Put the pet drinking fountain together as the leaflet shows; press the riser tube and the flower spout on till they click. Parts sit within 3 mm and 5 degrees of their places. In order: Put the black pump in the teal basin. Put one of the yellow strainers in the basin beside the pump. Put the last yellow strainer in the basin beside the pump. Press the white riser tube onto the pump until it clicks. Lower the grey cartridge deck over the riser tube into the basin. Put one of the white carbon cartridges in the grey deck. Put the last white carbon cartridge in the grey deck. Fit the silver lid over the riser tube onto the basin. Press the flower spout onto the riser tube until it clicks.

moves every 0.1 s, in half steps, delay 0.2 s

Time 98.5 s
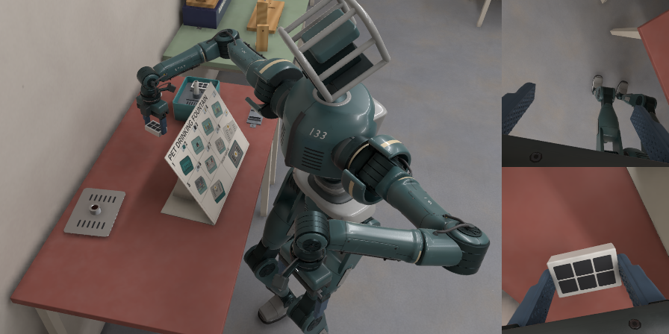C544 R423790595501600500583499444069e489721628 L533737392501600500443500582110e607693392

R554480606500478500500e577508517
R556482604500476500500e572512511
R558482605502476500500e566508507
R558480601502478500500e558498504
R556482594500480500500e552496502
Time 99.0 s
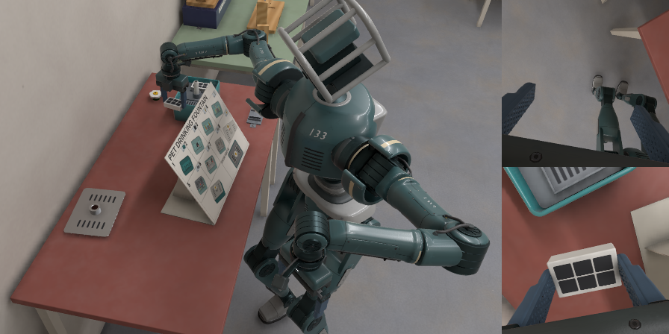C544 R439784628501600500594499465069e515724634 L533737392500600500443500582110e607693392

R545486576500482500500
R532490553500488498500
R515494527
R504498506500498500500
R500500500
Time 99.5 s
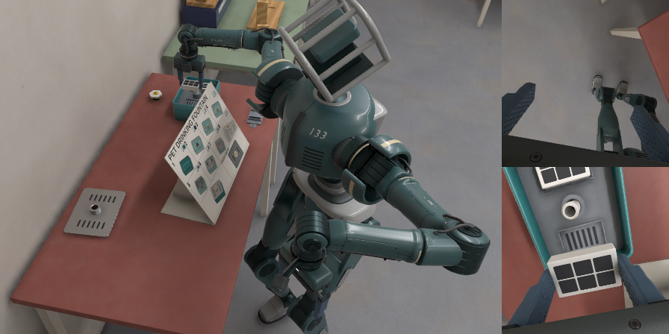C544 R450780649501600500598499480069e524723635 L533737392501600500443500582110e607693392

hold
R500504500
R498516500
R496530500
R494546500e494518498
